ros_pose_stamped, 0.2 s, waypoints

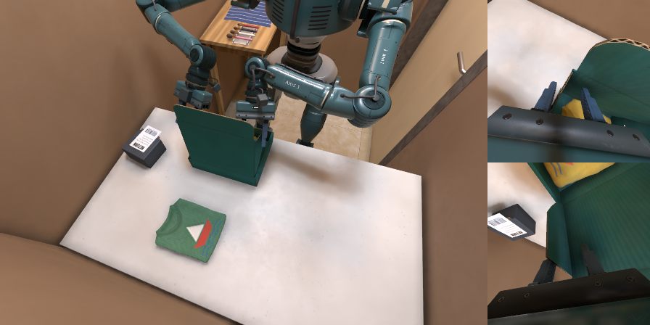R 510 -206 248, 65 -8 -76, 13 99 0, 46. L 476 27 245, 60 25 -76, 38 -92 0, 46. Base. Camera 835 209 832, -42 -26 -87, -47 88 -4
right_pose: {position: {x: 0.5101, y: -0.2060, z: 0.2476}, orientation: {x: 0.059, y: 0.935, z: -0.022, w: 0.349}}
right_gripper: {position: 0.0464}
left_pose: {position: {x: 0.4757, y: 0.0266, z: 0.2448}, orientation: {x: -0.920, y: -0.182, z: -0.341, w: 0.066}}
left_gripper: {position: 0.0460}
base: {forward: 0.0000, left: 0.0000, turn_left: 0.000}

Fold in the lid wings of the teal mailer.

right_pose: {position: {x: 0.5119, y: -0.2114, z: 0.2476}, orientation: {x: 0.039, y: 0.936, z: -0.015, w: 0.349}}
right_gripper: {position: 0.0461}
left_pose: {position: {x: 0.4751, y: 0.0319, z: 0.2448}, orientation: {x: -0.924, y: -0.162, z: -0.342, w: 0.059}}
left_gripper: {position: 0.0457}
base: {forward: 0.0000, left: 0.0002, turn_left: 0.001}
